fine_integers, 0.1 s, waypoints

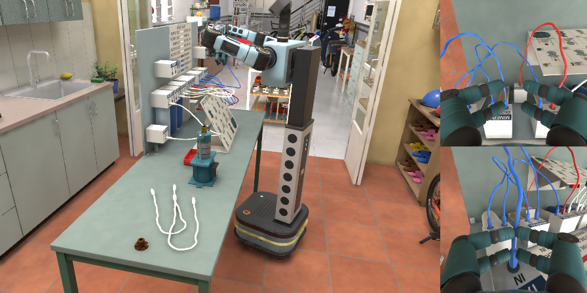R 576 -109 374, -9 43 -90, -33 84 43, 0, tips 19 -6 107, 19 8 109, -19 10 107, -19 -11 107. L 415 42 359, -1 0 -100, -31 95 0, 23, tips 19 19 109, 19 -19 109, -19 -19 109, -19 19 109. Base. Camera -665 1837 722, 47 -79 -40, -85 -52 3
57556,-10896,37369,5438,-30000,-7028,0,1854,-571,10686,1857,798,10875,-1857,1006,10713,-1857,-1139,10717,41506,4235,35910,4948,-30922,-24,2267,1856,1938,10882,1857,-1949,10922,-1857,-1950,10925,-1857,1896,10925,0,0,0

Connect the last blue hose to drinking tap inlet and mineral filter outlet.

58313,-10636,37234,5424,-29965,-7000,0,1850,573,9704,1857,-991,9013,-1857,-758,9079,-1857,684,9074,41685,4345,35832,4948,-30878,-56,2294,1857,2005,10934,1857,-2053,10908,-1857,-1975,10948,-1857,1877,10916,20,-14,-4
